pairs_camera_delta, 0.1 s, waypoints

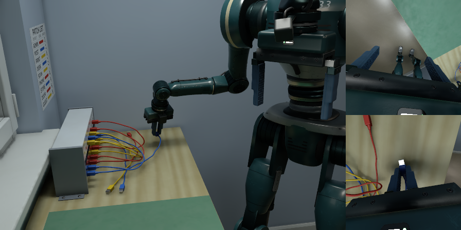R -69 70 1493, -12 79 60, 89 -18 41, 14. L 198 -18 601, 4 94 33, -73 -20 65, 110. Base. Camera 615, -4 -94 -33

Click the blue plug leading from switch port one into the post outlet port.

R: position x=+24 y=+23 z=-98 rotation rx=-0.8 ry=-14.7 rz=-5.4 grip=-14 | L: position x=+0 y=+0 z=+0 | base forward=+0 left=+0 turn_left=+0.0
